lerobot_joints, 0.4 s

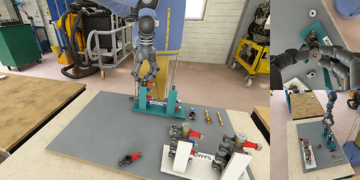R joints 115 35 -116 117 -71 12 44, 678 -159 194, 0 0 -100, -58 82 0, 19, tips 0 -24 158, 15 18 160, -15 17 159. Torso joints 689. Base. Camera 1342 -215 525, -86 0 -51, 1 100 -1
{"j1.pos": 114.7, "j2.pos": 35.4, "j3.pos": -115.9, "j4.pos": 117.3, "j5.pos": -71.5, "j6.pos": 12.2, "j7.pos": 44.2, "grip.pos": 12, "thumb_x.pos": 0.0, "thumb_y.pos": -24.0, "thumb_z.pos": 158.5, "index_x.pos": 15.2, "index_y.pos": 17.9, "index_z.pos": 159.6, "middle_x.pos": -15.2, "middle_y.pos": 17.1, "middle_z.pos": 159.3, "t1.pos": 689.0, "forward.pos": 0.0, "left.pos": 0.0, "turn_left.pos": 0.0}

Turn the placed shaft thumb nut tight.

{"j1.pos": 112.3, "j2.pos": 36.1, "j3.pos": -112.8, "j4.pos": 116.9, "j5.pos": -74.1, "j6.pos": 11.5, "j7.pos": 88.9, "grip.pos": 3, "thumb_x.pos": 0.0, "thumb_y.pos": -17.5, "thumb_z.pos": 155.9, "index_x.pos": 15.2, "index_y.pos": 13.6, "index_z.pos": 157.6, "middle_x.pos": -15.2, "middle_y.pos": 14.5, "middle_z.pos": 157.9, "t1.pos": 690.1, "forward.pos": 0.0, "left.pos": 0.0, "turn_left.pos": 0.0}
